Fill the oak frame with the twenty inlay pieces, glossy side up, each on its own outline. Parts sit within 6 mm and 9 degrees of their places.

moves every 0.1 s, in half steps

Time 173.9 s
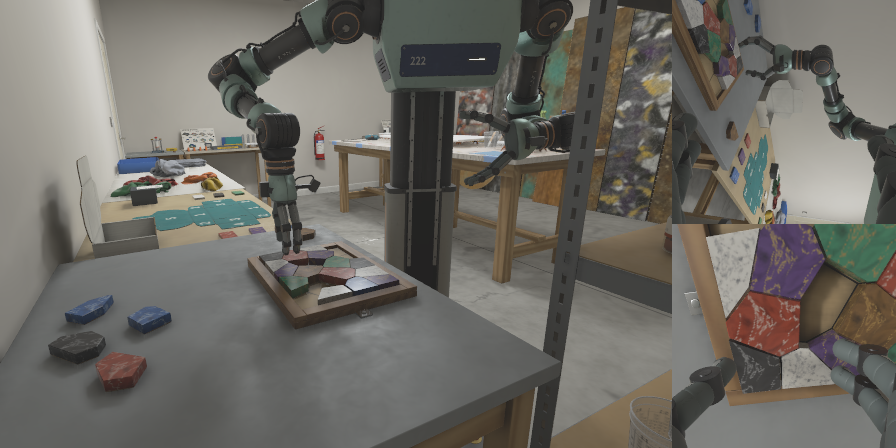C516 R470566446500600499538499408074t500454645i512545647m488545647e434477511 L574521465401515495485401503126t500575645i512426647m488426647e638509548

R497504488 B525488500
hold
hold
hold
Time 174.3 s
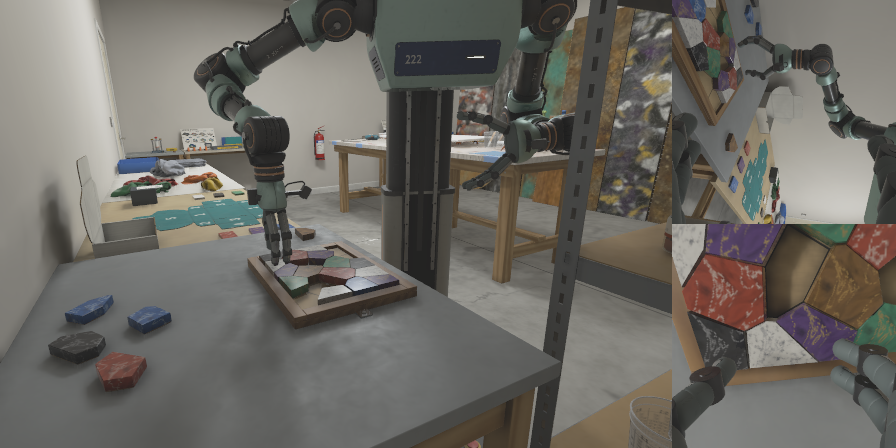C516 R467567440500600500538500408074t500454645i512545647m488545647e431477504 L571521459401515496485401503126t500575645i512426647m488426647e636508541

hold
hold
hold
hold
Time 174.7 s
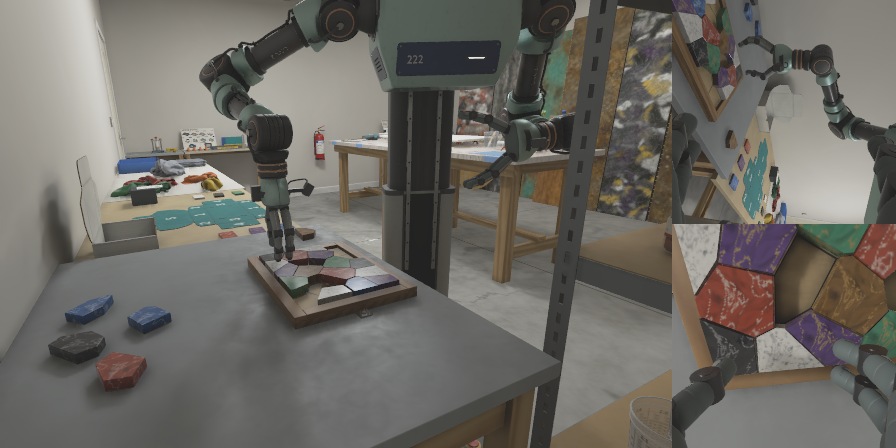C516 R468567441500600500538500408074t500454645i512545647m488545647e432478505 L571521460401515496485401503126t500575645i512426647m488426647e636509542

hold
hold
hold
R495498496500510500500
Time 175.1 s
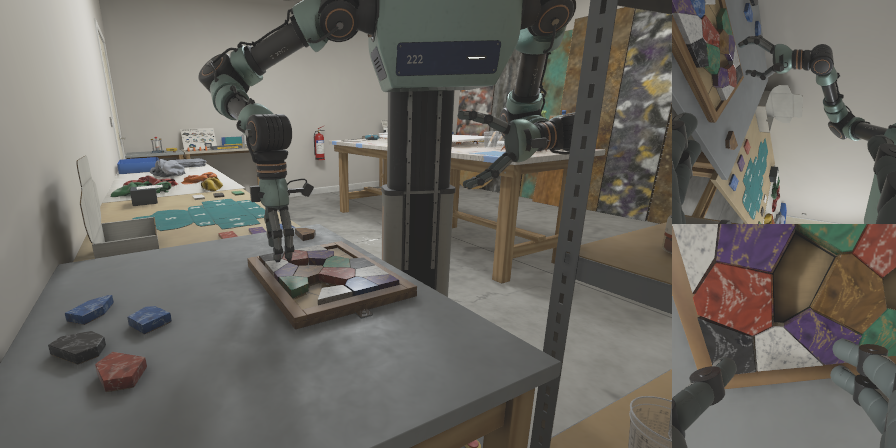C516 R468566441500600500538500407074t500454645i512545647m488545647e431478504 L571521460401515496485401503126t500575645i512426647m488426647e635509541

R486498487500520500500
R474498475500534500500
R467498467500546500500
R455498454500564500500
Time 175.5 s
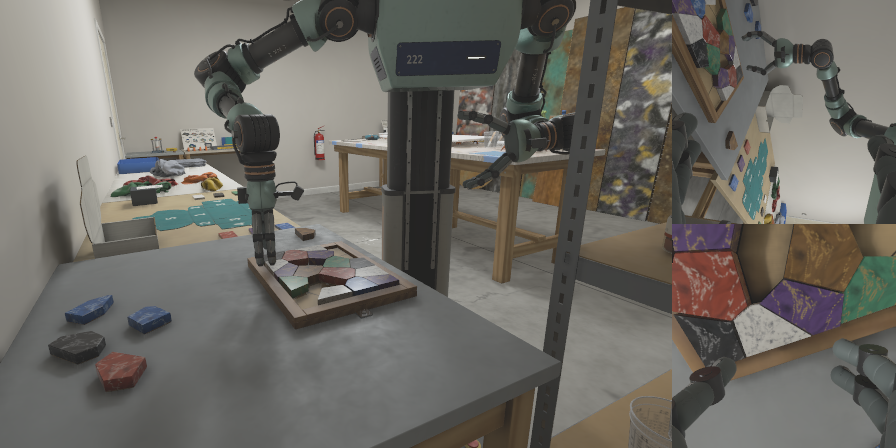C516 R462567435500600500511500401074t500454645i512545647m488545647e430476501 L571521460401515496485401503126t500575645i512426647m488426647e635509541

R449498449500576500500
R441498443499586502500
R435498441499592502500
R434498438499594502500
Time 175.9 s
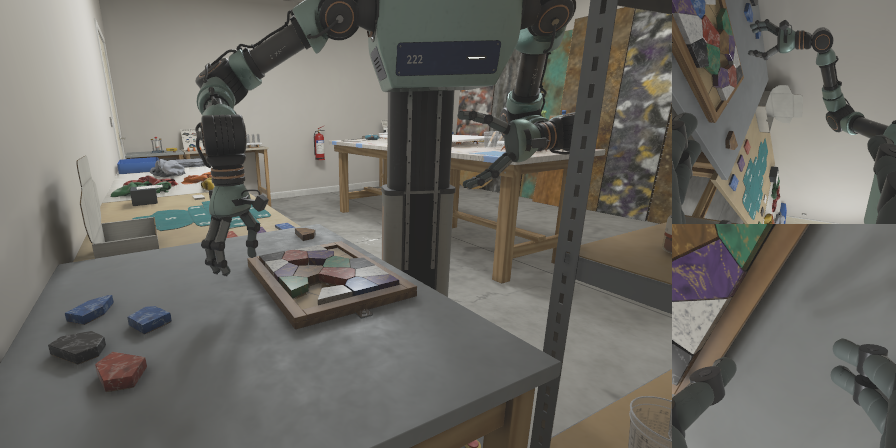C516 R448566423500600500449500414074t500454645i512545647m488545647e432481497 L571521460401515496485401503126t500575645i512426647m488426647e635509541

R434500438500594500500
R436498439499592502500
R436498439499592502500
R436498439499592502500
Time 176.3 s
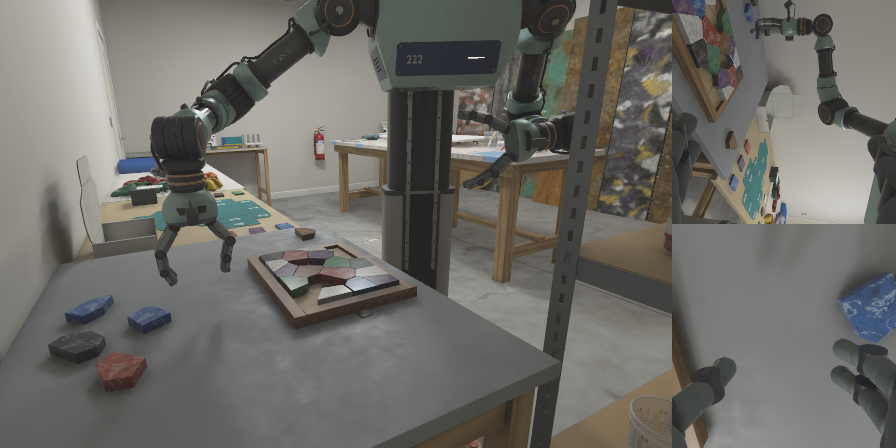C516 R435567410501600500407501464074t500454645i512545647m488545647e437490489 L571521460401515496485401503126t500575645i512426647m488426647e635509541

R436498439499592502500
R440502441499588502500
R445506448499580502500
R457514460499566502500
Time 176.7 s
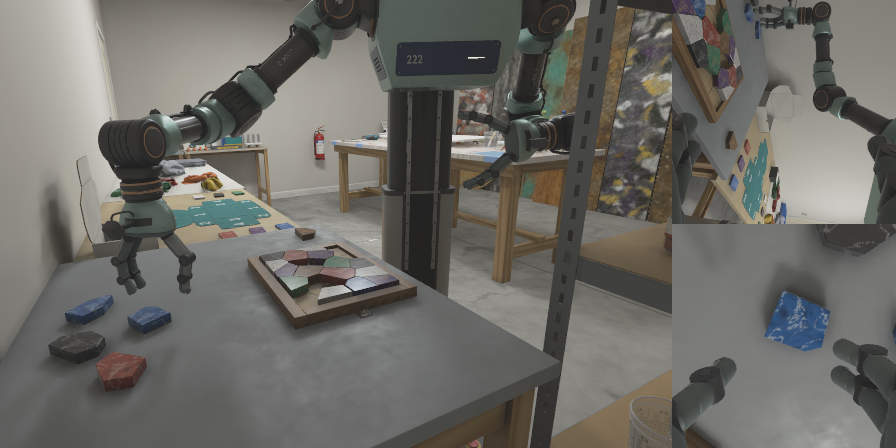C516 R422568398501600500403501523074t500454645i512545647m488545647e443496475 L571521460401515496485401503126t500575645i512426647m488426647e635509541

R468518469498554504500
R484520483499538502500
R494514495499524502500
R497506501
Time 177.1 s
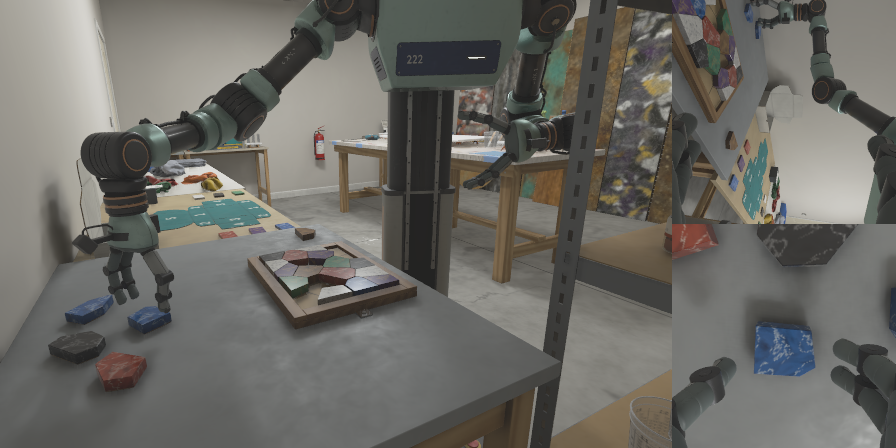C516 R419572395500600500412500547074t500454645i512545647m488545647e447498467 L571521460401515496485401503126t500575645i512426647m488426647e635509541

hold
hold
hold
R502498501
R502500501t500504500i500496500m500496500
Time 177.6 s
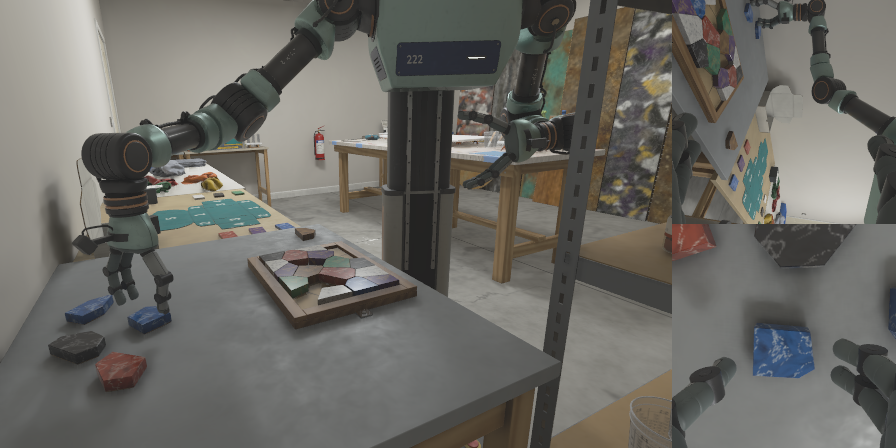C516 R419572395500600500412500547074t500454645i512545647m488545647e448498467 L571521460401515496485401503126t500575645i512426647m488426647e635509541

R502514501500502500500t500505500i500495500m500495500
R504526502t500505500i500495500m500495500
R504526502t500505500i500495500m500495500
R502518501t500505500i500495500m500495500
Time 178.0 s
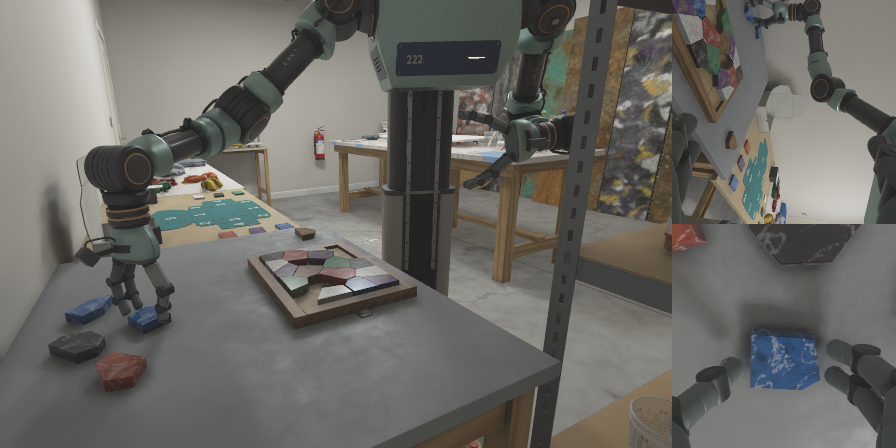C516 R419577394500600500412500548062t500460646i512540647m488539647e450499465 L571521460401515496485401503126t500575645i512426647m488426647e635509541

R502508501t500505500i500495500m500495500
Rt500505500i500495500m500495500
Rt500505500i500495500m500495500
Rt500505500i500495500m500495500
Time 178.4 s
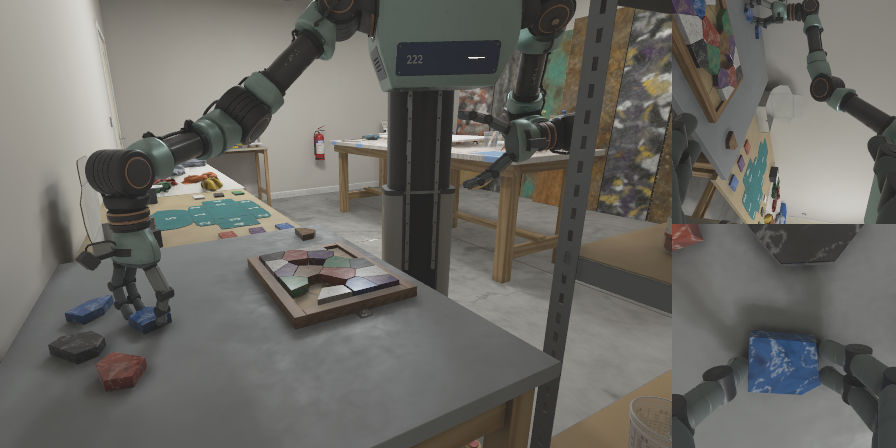C516 R419578394500600500412500548053t500465646i512534647m488535647e450499465 L571521460401515496485401503126t500575645i512426647m488426647e635509541

Rt500499500i500495500m500500499
Rt500499500i500495500m500501500
Rt500504500i500499500m500497500
R501494503t500510498i500497499m500494499
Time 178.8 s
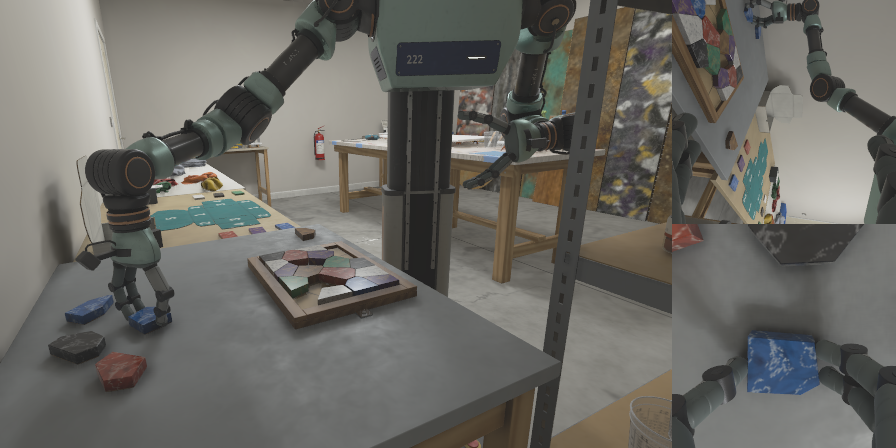C516 R419578394500600500412500548052t500464646i512532647m488535647e450499465 L571521460401515496485401503126t500575645i512426647m488426647e635509541

R501484503t500513498i500495499m500491499
R503470504500496500500i500493499
R514456513500480500500t500511498i500492499
R528450529500460500500m500491499
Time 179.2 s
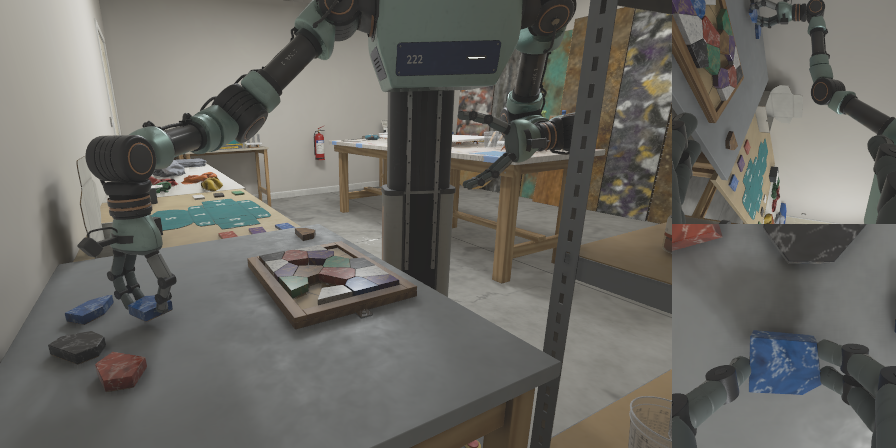C516 R420572396500600500408500539050t500466646i512532647m488535647e448498468 L571521460401515496485401503126t500575645i512426647m488426647e635509541

R550458553500440500500
R574472573500424500500
R591488587500414500500
R600494593500410500500
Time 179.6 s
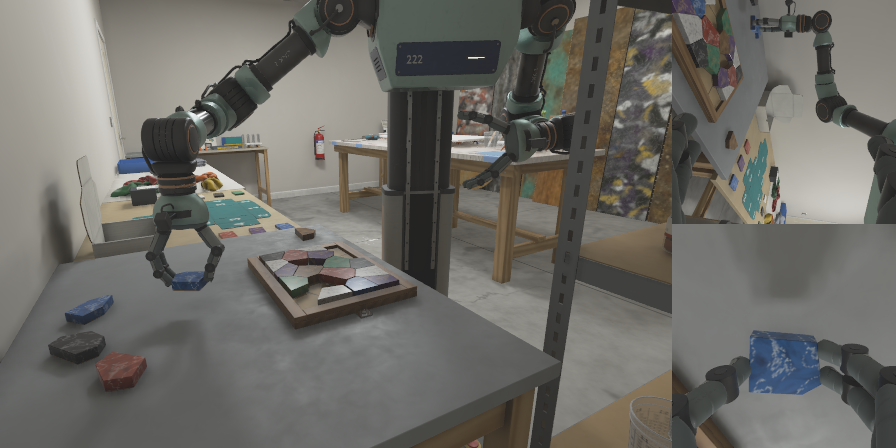C516 R436567411499600499401499485050t500466646i512532647m488535647e439492486 L571521460401515496485401503126t500575645i512426647m488426647e635509541

R601498594501408498500
R601498594501408498500
R601500594501406498500
R600500593501406498500
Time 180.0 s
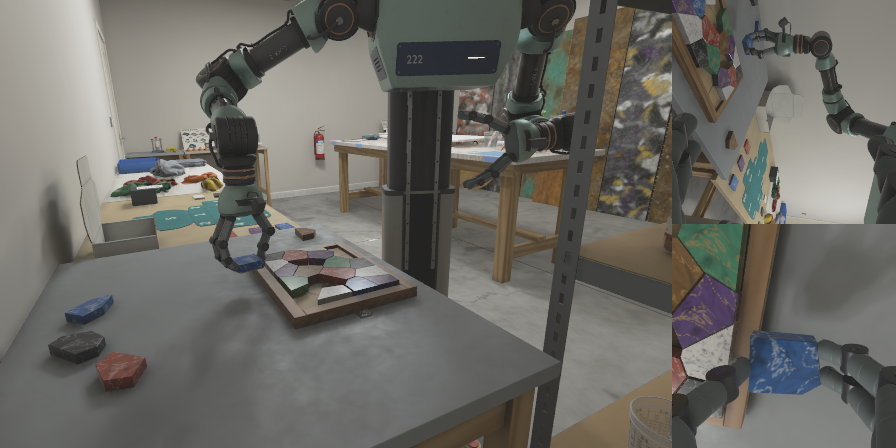C516 R456567430499600499431499427050t500466646i512532647m488535647e432480499 L571521460401515496485401503126t500575645i512426647m488426647e635509541

R598500593501408498500
R598498593503408499500
R595498589503412499500
R592498586500416500500
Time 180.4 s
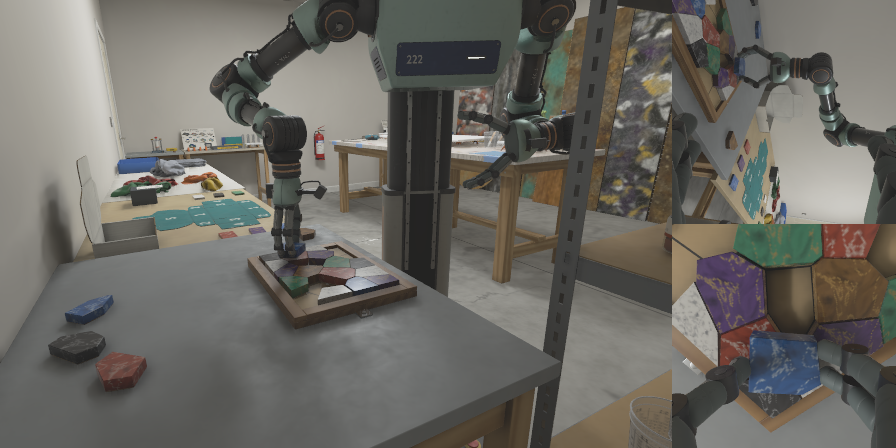C516 R476567449500600500490500401050t500466646i512532647m488535647e436482511 L571521460401515496485401503126t500575645i512426647m488426647e635509541

R584500580500422500500
R579500572500428500500
R569500564502434501500
R558502554502444501500
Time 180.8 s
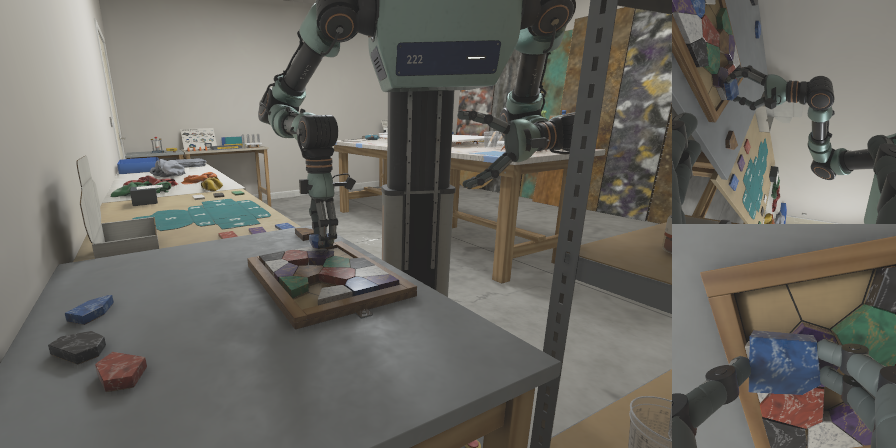C516 R491567464499600499539500408050t500466646i512532647m488535647e460495534 L571521460401515496485401503126t500575645i512426647m488426647e635509541

R547506542503456499500
R531510528501468498500
R516510514500482500500
R506506505500492500500
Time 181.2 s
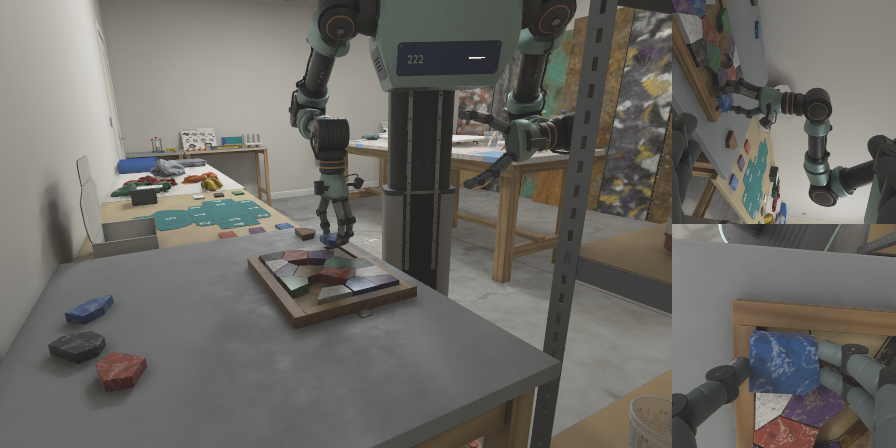C516 R497569469500600500556500417050t500466646i512532647m488535647e479498545 L571521460401515496485401503126t500575645i512426647m488426647e635509541

hold
hold
hold
R499502497
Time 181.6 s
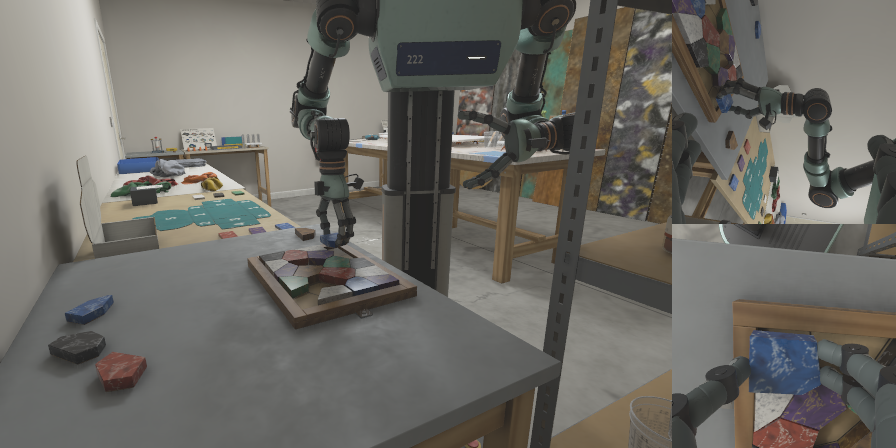C516 R497569469500600500556500417050t500466646i512532647m488535647e480498545 L571521460401515496485401503126t500575645i512426647m488426647e635509541

R497506496
R497510496
R499510497
R501508498
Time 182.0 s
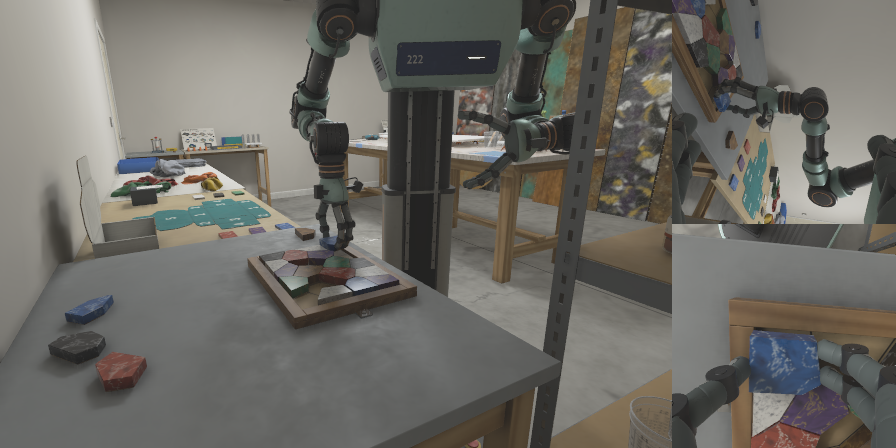C516 R497571469500600500556500417050t500466646i512532647m488535647e480499545 L571521460401515496485401503126t500575645i512426647m488426647e635509541

R500506500
R500506500
R500508500
R501510498
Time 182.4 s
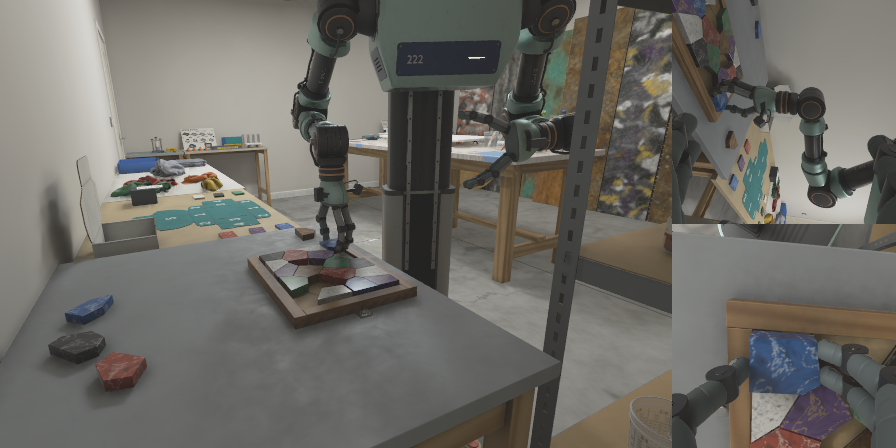C516 R497573469500600500556500417050t500466646i512532647m488535647e481499545 L571521460401515496485401503126t500575645i512426647m488426647e635509541

R500510500
R500506500
hold
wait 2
R501500498t500505499i500496499m500495499
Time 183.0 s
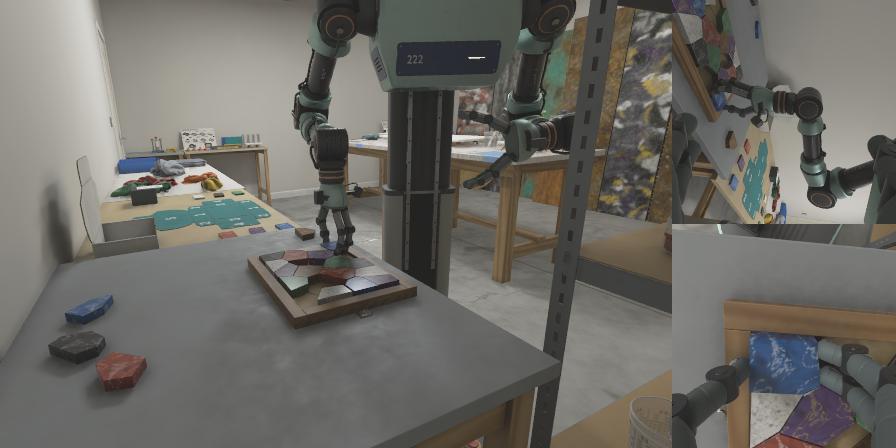C516 R497574469500600500556500417050t500466646i512532647m488535647e481499545 L571521460401515496485401503126t500575645i512426647m488426647e635509541

Rt500501500i500499500m500499500
R500500500t500498500i500502500m500502500
R500498500t500497500i500503500m500503500
R500488500t500496500i500504500m500504500
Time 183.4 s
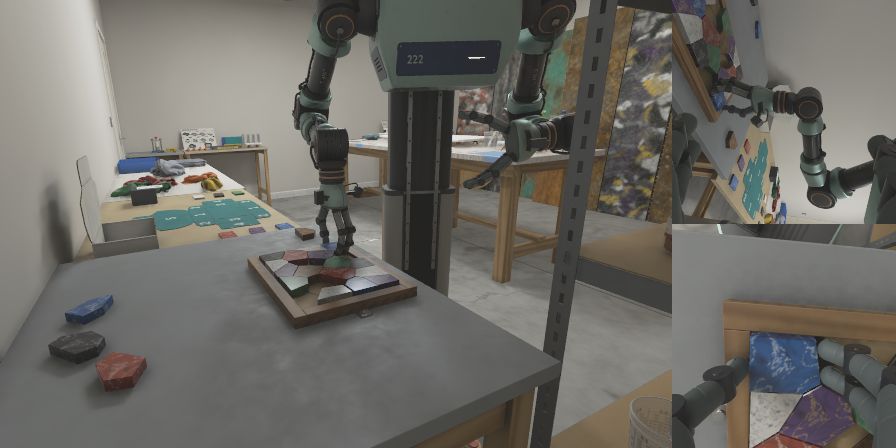C516 R497574468500600500556500417055t500464646i512534647m488537647e482500545 L571521460401515496485401503126t500575645i512426647m488426647e635509541

R497474496500502500500i500504500
R488464483500514500500t500497500i500504500m500501500
R478460463500526500500i500502500
R462462440500540500500t500499500
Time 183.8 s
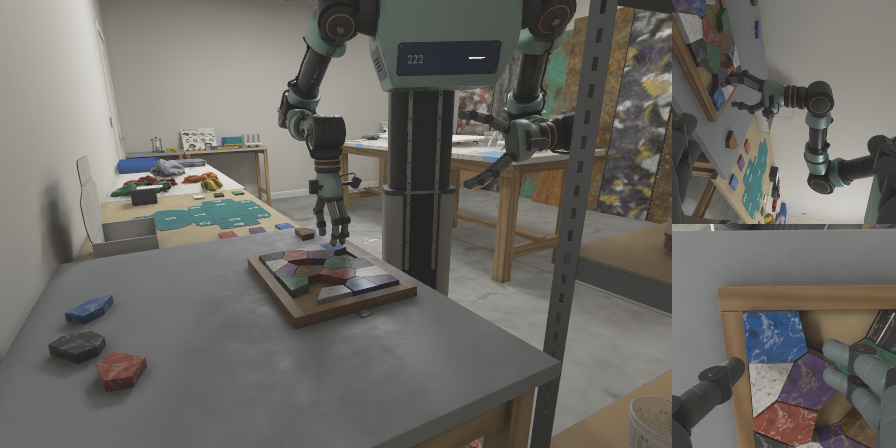C516 R494567464500600500545500411061t500461646i512538647m488539647e471499540 L571521460401515496485401503126t500575645i512426647m488426647e635509541

R448468422500548500500
R437472413500556500500
R434474411500558500500
R428474413500562500500
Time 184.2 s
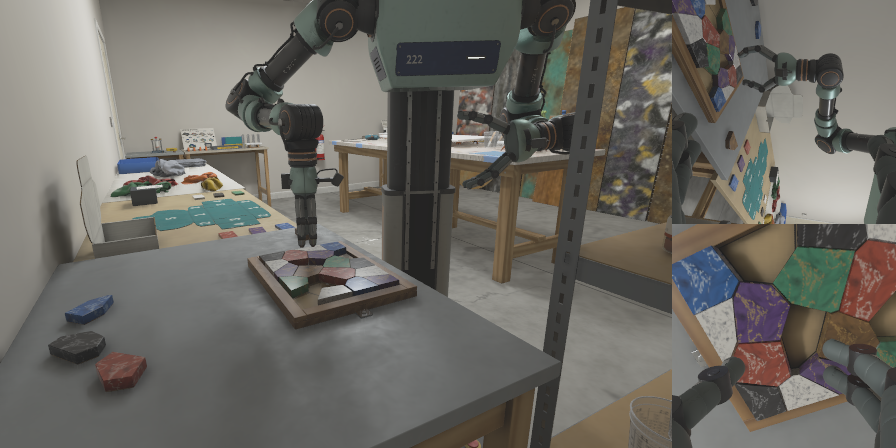C516 R481561446500600500507500400061t500461646i512538647m488539647e443491516 L571521460401515496485401503126t500575645i512426647m488426647e635509541

R420474411500566500500
R410474413500568500500
R403472415500568500500
R400474422498568499500
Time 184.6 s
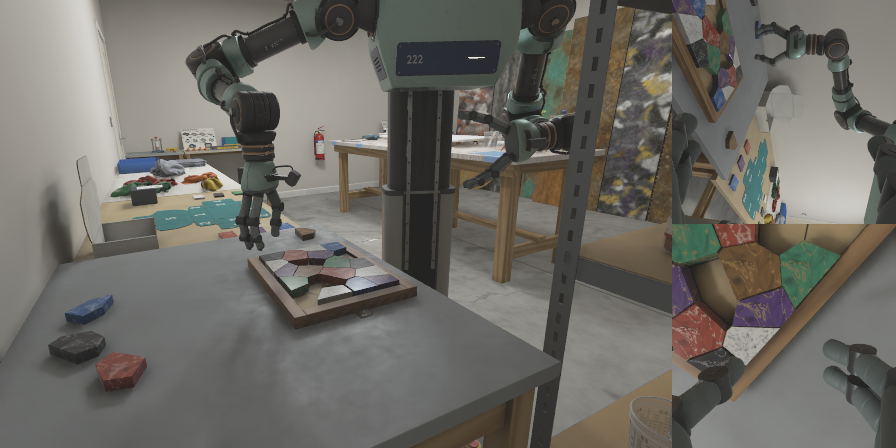C516 R461556428500600500460500409061t500461646i512538647m488539647e428472495 L571521460401515496485401503126t500575645i512426647m488426647e635509541

R397476427498568499500
R394476434499566502500
R389476441499566502500
R386476451500566500500
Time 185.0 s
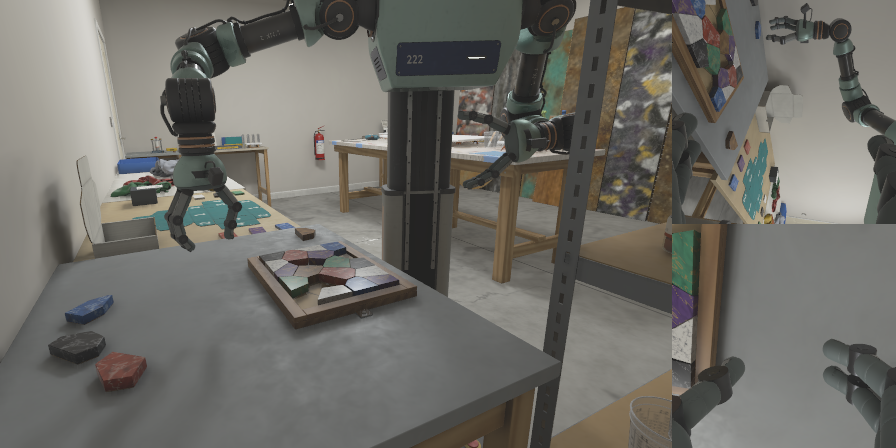C516 R438551414500600500421500438061t500461646i512538647m488539647e425465488 L571521460401515496485401503126t500575645i512426647m488426647e635509541

R382478455500568500500
R379478461499568502500
R377480466499568502500
R379480476499564502500
